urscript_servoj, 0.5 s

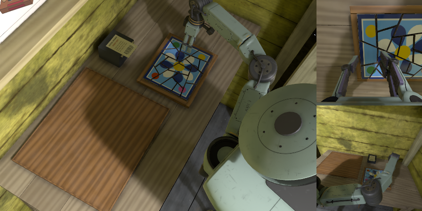R joints 76 111 -98 72 -67 89 158, 695 -392 71, 0 0 -100, -28 96 0, 58. Torso joints 563. Base. Camera 172 477 1267, 29 -39 -87, -70 -71 9
servoj([1.3290, 1.9405, -1.7138, 1.2482, -1.1769, 1.5602, 2.7506])
rq_move(133)
set_torso([0.563])
set_base([0.000, 0.000, 0.0000])

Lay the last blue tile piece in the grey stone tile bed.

servoj([1.4914, 1.9720, -1.4643, 1.4727, -1.1762, 1.7087, 2.8906])
rq_move(25)
set_base([0.000, 0.000, 0.0001])
